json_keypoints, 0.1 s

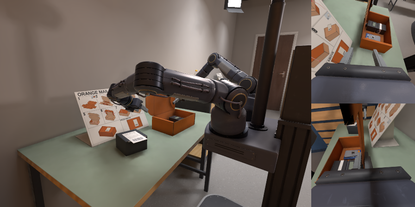R 535 -116 146, -1 94 -34, 100 1 0, 8. L 523 225 157, 4 -83 -56, -99 -12 10, 58. Base. Camera -134 883 415, 63 -75 -23, -76 -65 2
{"right": {"points": [536.5, -228.8, 186.7, 521.1, -116.2, 145.9, 548.8, -115.8, 145.8]}, "left": {"points": [517.9, 324.2, 224.2, 484.5, 220.2, 161.2, 561.2, 229.5, 153.0]}, "base": [0.0, 0.0, 0.000]}

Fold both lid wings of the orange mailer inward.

{"right": {"points": [535.8, -227.9, 186.3, 525.5, -115.2, 145.1, 545.6, -115.2, 145.1]}, "left": {"points": [545.1, 332.3, 210.0, 508.5, 224.7, 155.3, 586.1, 227.7, 152.6]}, "base": [0.0, -0.1, 0.000]}
